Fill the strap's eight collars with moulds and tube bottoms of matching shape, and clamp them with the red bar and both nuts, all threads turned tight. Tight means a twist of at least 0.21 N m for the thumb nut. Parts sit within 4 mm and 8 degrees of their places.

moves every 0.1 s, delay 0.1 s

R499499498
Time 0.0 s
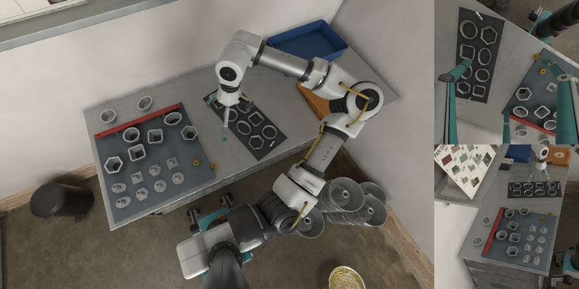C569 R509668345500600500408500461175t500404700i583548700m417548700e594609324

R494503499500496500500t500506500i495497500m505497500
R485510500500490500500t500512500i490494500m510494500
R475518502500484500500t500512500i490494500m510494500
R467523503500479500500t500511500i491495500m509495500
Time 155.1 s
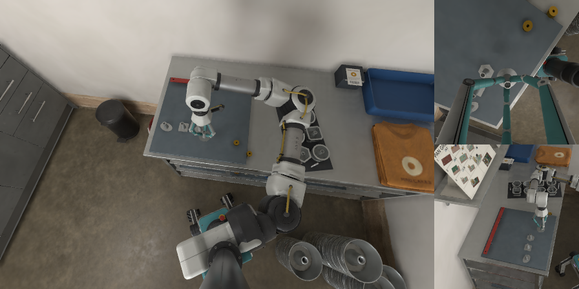C569 R487696342500600500484500401014t500489699i512508699m488507699e573643344

R576498520
R576498520
R576499520
R576499520m513493495
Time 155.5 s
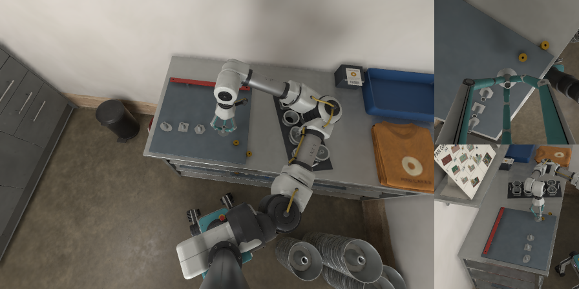C569 R510696349500600500484500401014t500489699i512508699m488507699e594645335

R576499520
R576498520
R575498520
R575498520
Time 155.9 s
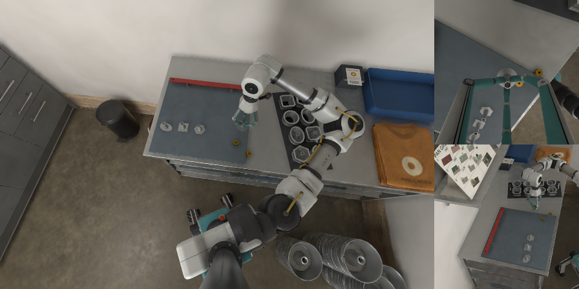C569 R533696355500600500484499401014t500489699i512508699m488508699e611647322

R576499519
R576499520
R576498520
R576498520
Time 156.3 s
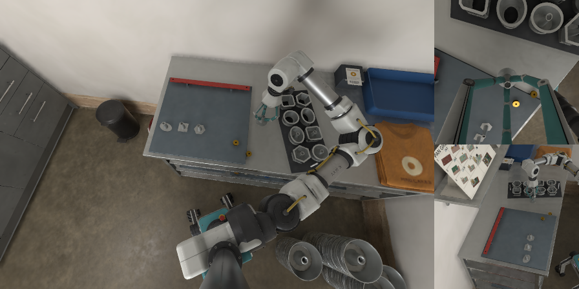C569 R556696362500600499484499401014t500489699i512508699m488508699e623649309

R576498520
R575500519
R569506518
R560514515
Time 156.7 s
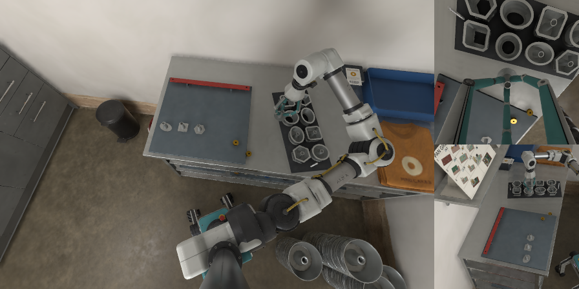C569 R580696369500600499484499401014t500489699i512508699m488508699e628649299

R543523510
R525527506
R511521501
Rt500509497i485492494m513493495
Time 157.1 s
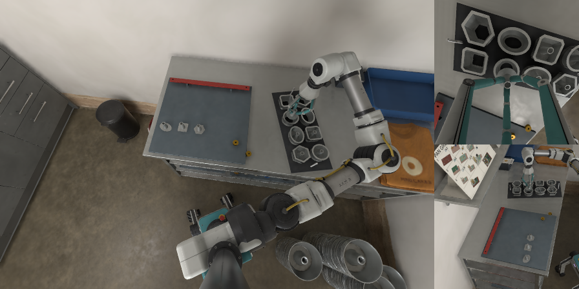C569 R595702373500600499484499401014t500489699i512508699m488508699e631650294

hold
hold
R499499499
hold
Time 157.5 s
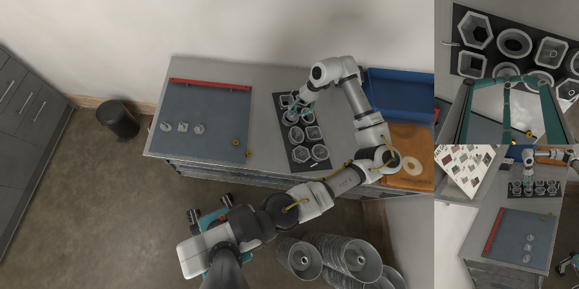C569 R596705374500600500484500401014t500489699i512508699m488508699e631650293

R499500499
R499507500
R499515501
R500522501
R500524501499500500500
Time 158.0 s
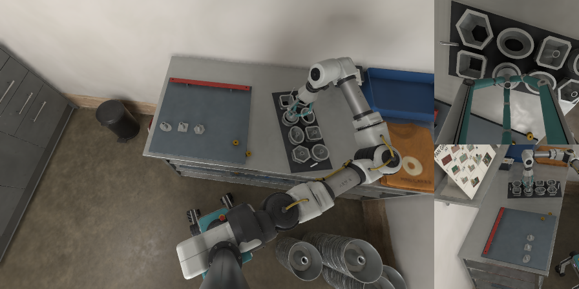C569 R596708374500600500484500401014t500489699i512508699m488508699e631650293

R500524500
R499522499t500507498i488494496m510495497
R499515499t500502499i496498499m503498499
Rt500499500i501500500m499500500
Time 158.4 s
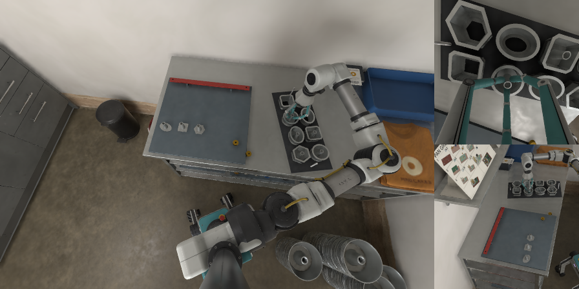C569 R597716374500600498484498401014t500489699i512508699m488508699e631650293

Rt500499500i501501500m499501500
Rt500498500i502501500m499501500
Rt500498500i502501500m498501500
Rt500497500i503501500m497501500
Rt500496500i501501500m498501500
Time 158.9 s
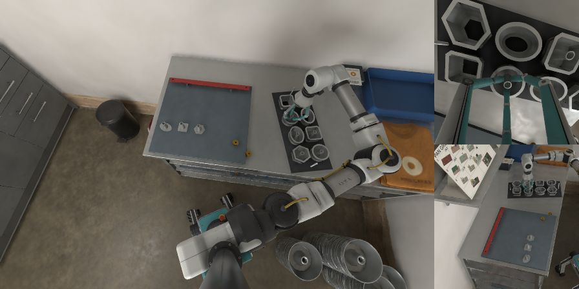C569 R597718374500600499484499401019t500486699i515509700m485509699e631651293

Rt500496500i501500500
hold
hold
hold
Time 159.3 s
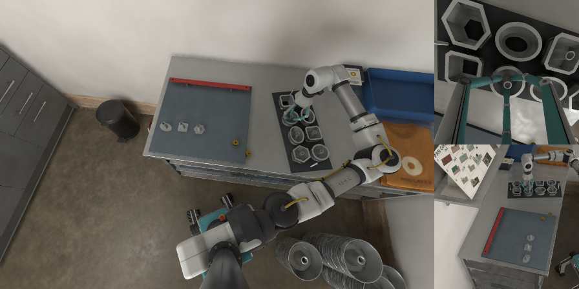C569 R597718374500600499484499401025t500481699i516509700m483510699e631651293

R498487498t500498500i501501500m499500500
R496474498
R488463497500498500500
R478459496500496500500t500498500i502501500m498501500
R460466494500494500500
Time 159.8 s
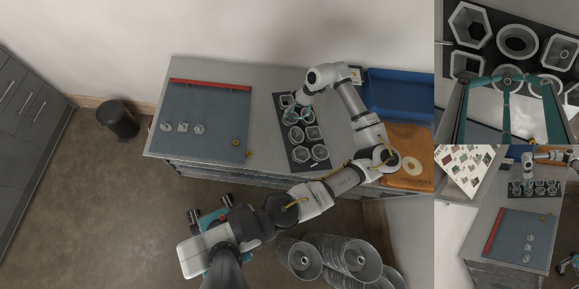C569 R596712374500600499484499401027t500480699i517510700m483510699e631650294

R444476492500492500500
R433486490500491500500
R427493490500490500500
R425497489500490500500
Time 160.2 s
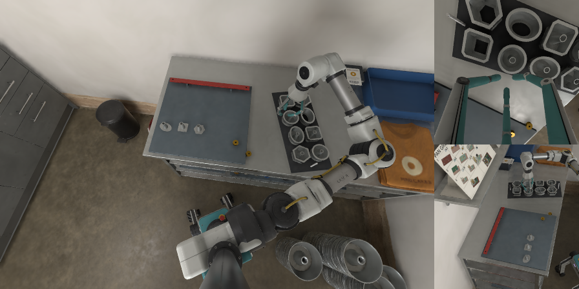C569 R581704373500600499491499400031t500478699i519511700m481511700e628650300

R424498489500491500500
R423499489500491501500e475495535
R423498489500491501500
R424498489500490501500
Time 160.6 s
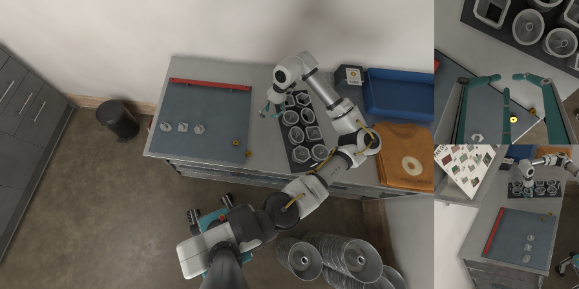C569 R558703370501600499501499400031t500478699i519511700m481511700e621651311

R424498488500490500500
R424499488500490500500
R424499488501491500500
R424499489501491501500
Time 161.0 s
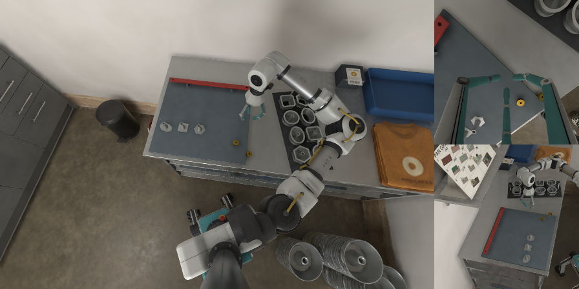C569 R535702366501600499512499401031t500478699i519511700m481511700e609649323

R424499489501491501500
R424499489500490501500e446497533
R424499489500490501500
R424498489500490501500
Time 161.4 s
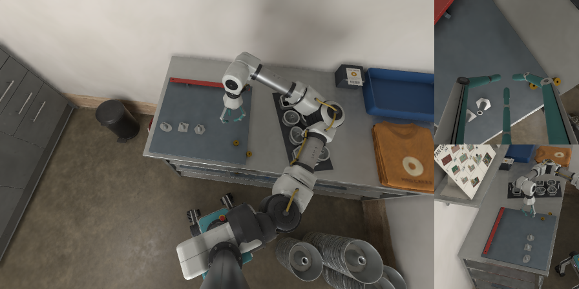C569 R512703363501600500522500402031t500478699i519511700m481511700e593648335

R425498489500491500500
R429499489501491500500
R435500490501492500500
R449506491501494501500
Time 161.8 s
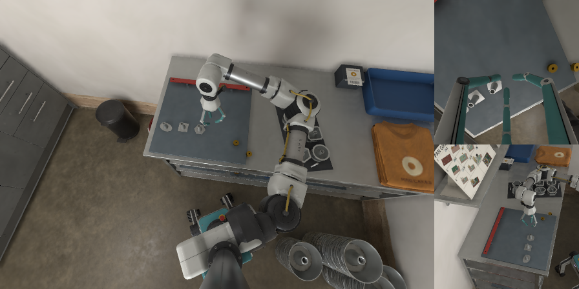C569 R489703360501600499532499405031t500478699i519511700m481511700e574647344

R465511494500496501500
R480511496
hold
hold
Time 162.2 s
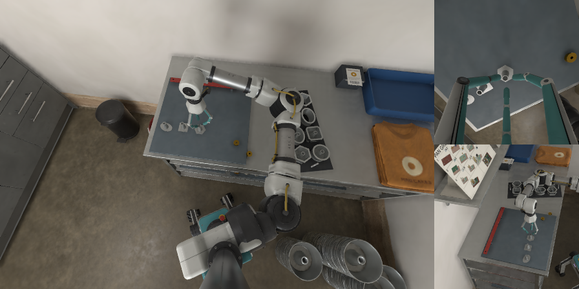C569 R477706359501600500537499407031t500478699i519511700m481511700e563648347

hold
hold
R500510499
R500521499501499500500
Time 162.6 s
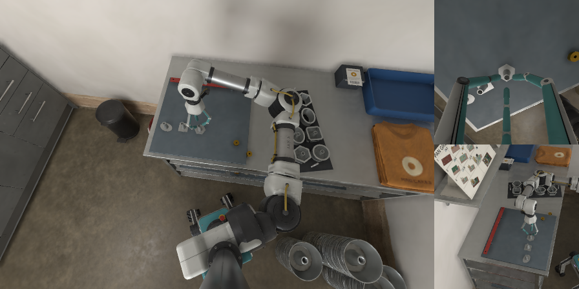C569 R476706359500600500537500407031t500478699i519511700m481511700e562649347

R501528499
R500528499
R500519498500500500500
hold
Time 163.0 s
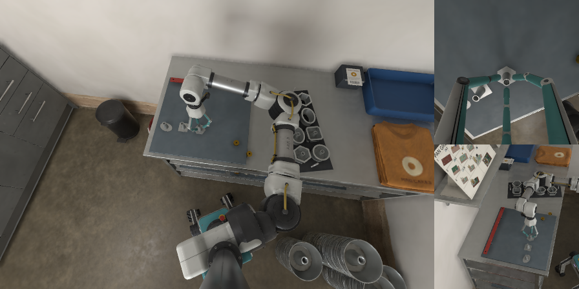C569 R476714359500600500538500408031t500478699i519511700m481511700e563652347

hold
Rt500502500i497498500m503499500
Rt500505500i495497500m504497500
Ri495497500m504497500
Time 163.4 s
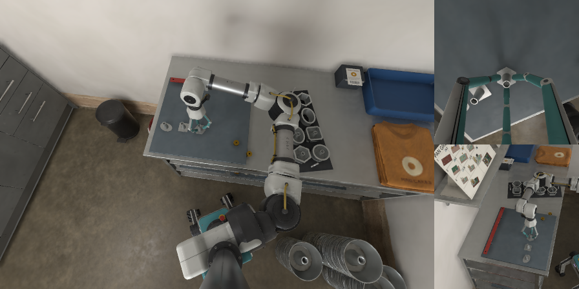C569 R476716359500600500538500407028t500479699i517510700m482510700e563654347

Rt500505500i495497500m504497500
Rt500505500i495497500m505498500
Rt500505500i495497500m505498500
Rt500501500i498499499m501500500
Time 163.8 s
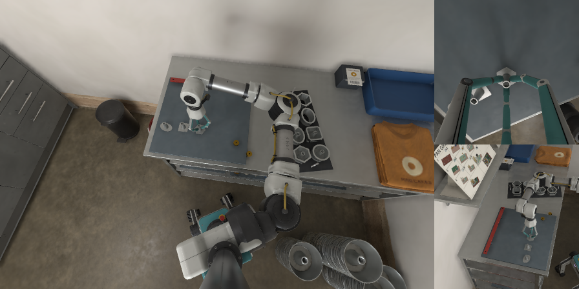C569 R476716359500600500538500407016t500485700i512507701m487507700e563654347

Rt500505498i491495496m508495497
Rt500511496i484491493m515491494
Rt500515494i480488491m520489491
hold
hold
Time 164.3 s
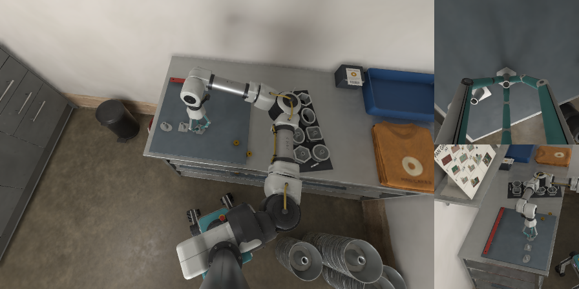C569 R476716359500600500538500407013t500487699i511507699m488506699e563654347

Rm518489492
hold
hold
R500487499
R500474499
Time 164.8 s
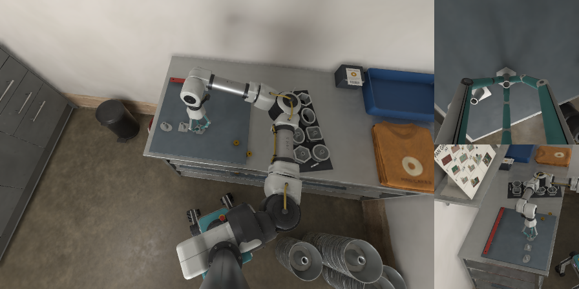C569 R476716359500600500538500407013t500487699i511507699m489506699e563654347

R502460499500501500500e501480500
R506453500
R518453504500502500500
R531458508500503500500
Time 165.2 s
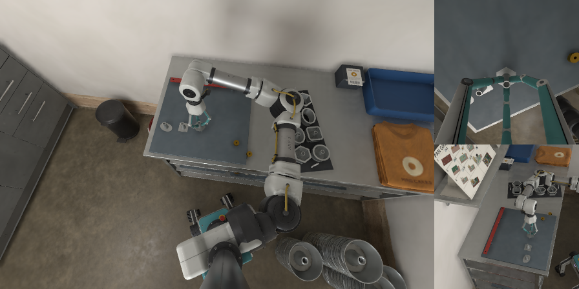C569 R477705359500600500537500407013t500487699i511507699m489506699e563648346

R548470513500504500500
R561482517500504500500
R569492519500504500500
R573496520500504500500
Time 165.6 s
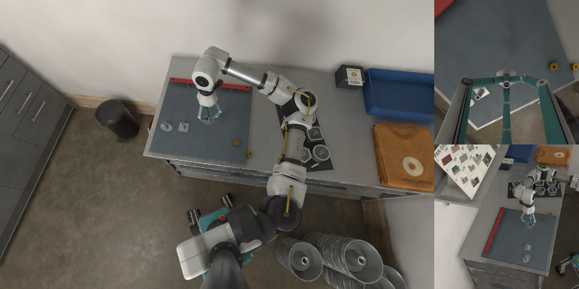C569 R491696363500600500533500406013t500487699i511507699m489506699e574644344

R573498520500504499500
R573498520500504499500
R573499520500504499500e552502470
R573499520500504499500
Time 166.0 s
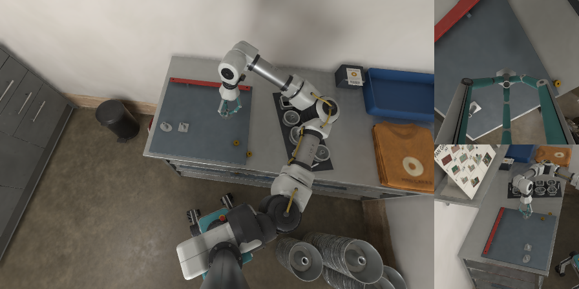C569 R514695370500600500529500404013t500487699i511507699m489506699e591646337

R574499521501504499500
R574498521501504499500
R574499521
R574498520500504500500i481487492
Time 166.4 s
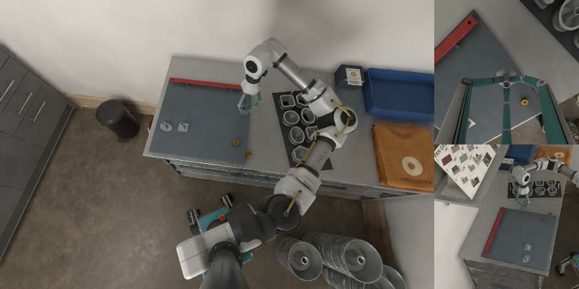C569 R536696377500600500525500403013t500487699i511507699m489506699e604647328

R573498520500504500500
R573498520500504499500
R573499520500504499500
R573499520500504499500
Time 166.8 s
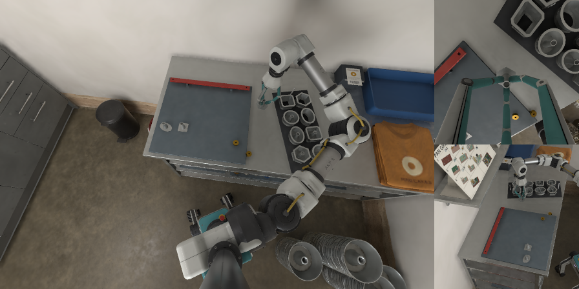C569 R559696384500600500521500402013t500487699i511506700m489506699e614648319

R574499520501504499500
R574498520501504499500
R574498520501504499500
R573498520500504500500
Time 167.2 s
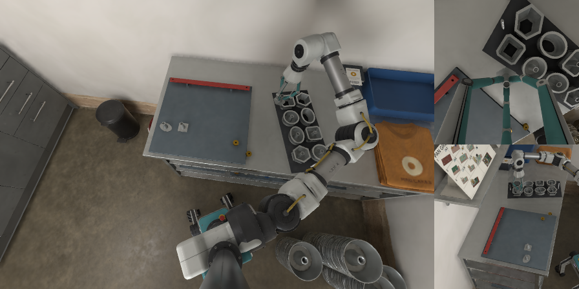C569 R582696391500600500517500402013t500487699i511506700m489506699e618648314

R573498520500504500500
R572500520501504500500
R567507518501504499500e497497504
R557515515e496498505
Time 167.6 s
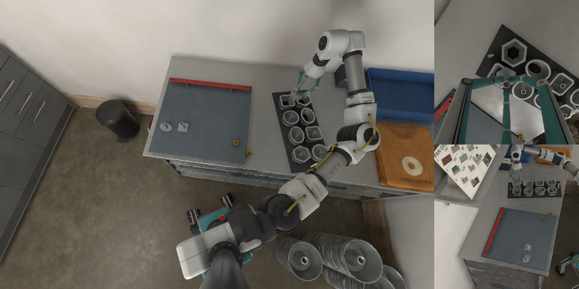C569 R604696398499600500513500401013t500487699i511506700m489506699e619648312

R540523510
R523525505501502499500
R510519501501501499500
R503511499
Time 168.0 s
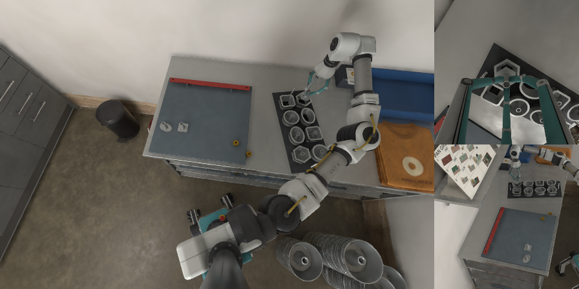C569 R617703401500600500511500401013t500487699i511506700m489506699e619647313

hold
hold
hold
hold
R499506499
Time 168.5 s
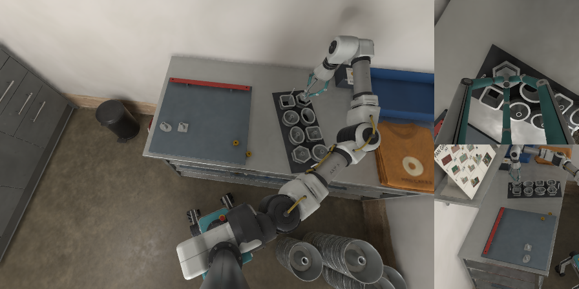C569 R618705401500600500510500401013t500487699i511506700m489506699e619648312

R499515499
R499522499498500500500
R499525499497501499500
R499523499
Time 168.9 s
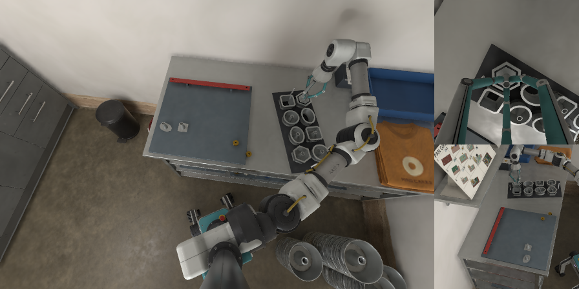C569 R618710401500600499510499401013t500487699i511506700m489506699e619649312

R498521499t500510497i486490494m514492494
R499514498499500500500t500503499i495497498m505497498
Rt500499500i501500500m499500500
Rt500499500i501501500m499501500
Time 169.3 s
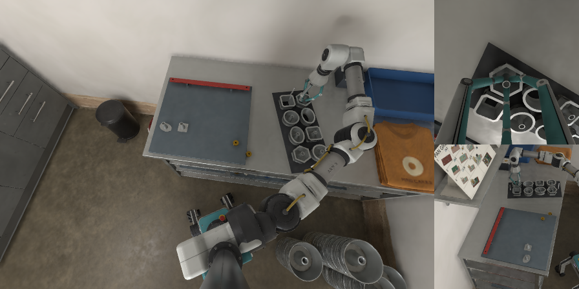C569 R618716401501600497510497401015t500486699i511506700m488506699e618651313

Rt500499500i501501500m499501500
Rt500498500i502501500m498501500
Rt500497500i502501500m498501500
Rt500498500i503501500m498501500
Ri503502500m498501500
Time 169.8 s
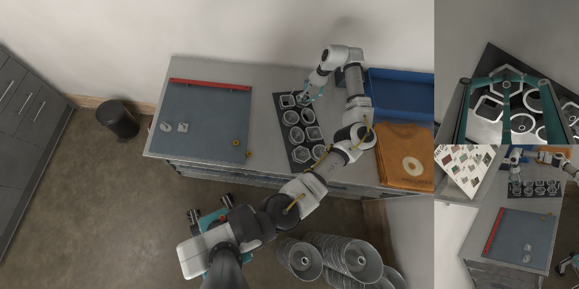C569 R618717401501600497510497401020t500483699i514508700m486508699e618651313

Ri502501500
hold
hold
R498486498t500498501i501501500m499501500
R496474497
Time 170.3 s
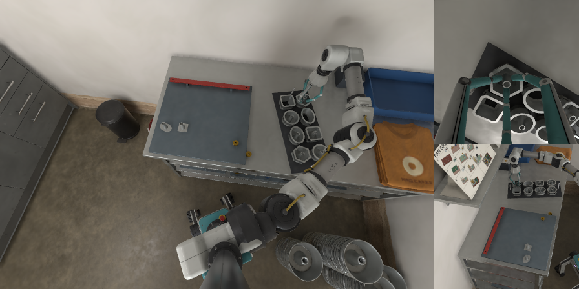C569 R618717401501600497510497401024t500482699i517509700m484509699e618651313

R488463496m499501500
R478460493t500498500i502501500m498501500
R461466489t500497500m498501500
R446475486
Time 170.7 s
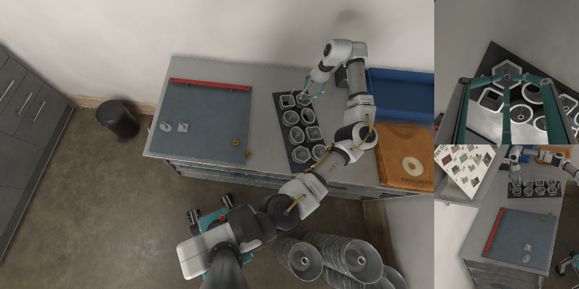C569 R615708401500600497510497401028t500480700i518510700m482510700e618649313

R434486483
R429492481500499500500
R426497480
R426498480e494499507
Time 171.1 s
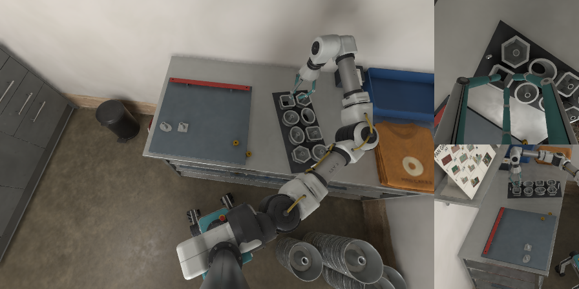C569 R597703397501600497510497401032t500477700i519511700m481511700e618649313

R425498480500500501500
R425498480
R425499480500500501500
R426499480
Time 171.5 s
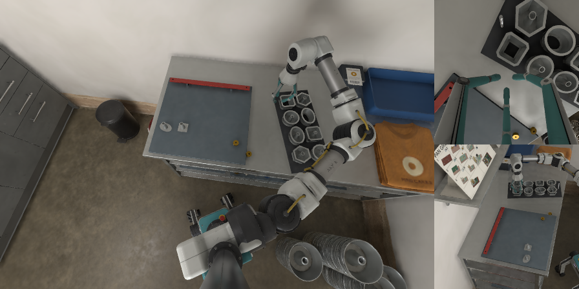C569 R575702391501600498510498401032t500477700i519511700m481511700e616648316

R426499480
R426499480500499501500
R425499480
R425498481
